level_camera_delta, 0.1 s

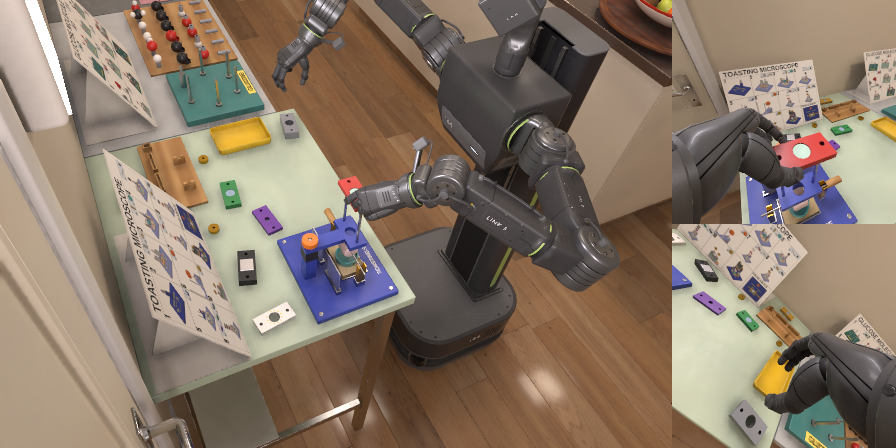R -55 847 1174, 0 100 0, -88 0 -47, 40, tips 12 12 104, 20 66 105, 5 66 105, -8 34 55, -18 33 50. L 99 794 739, -26 79 55, 92 2 40, 23, tips 14 -15 104, 13 -63 105, 5 -37 55, -9 -36 48, -19 -34 44. Base. Camera 1046, 5 76 64, 100 -6 0

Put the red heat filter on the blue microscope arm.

R500500500500500500501t500500500i500500500m500500500r500500500l500500499 L500504500500500500485t501493499i500507499m500500500r500500500l501500500 B500500500
